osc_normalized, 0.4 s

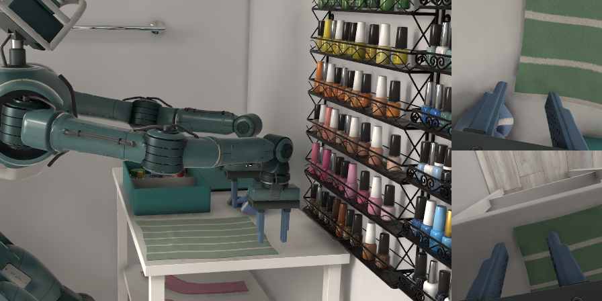R 596 -242 739, -1 -1 -100, -100 2 1, 44. L 597 23 744, -2 -1 -100, -100 3 2, 44. Base. Camera 129 -1768 1273, 22 95 -20, 98 -22 2

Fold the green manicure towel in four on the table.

[0.001, 0.002, -0.176, 0.000, 0.000, 0.000, 0.20, -0.007, -0.008, -0.179, 0.000, 0.000, 0.000, 0.21, 0.000, 0.000, 0.000]
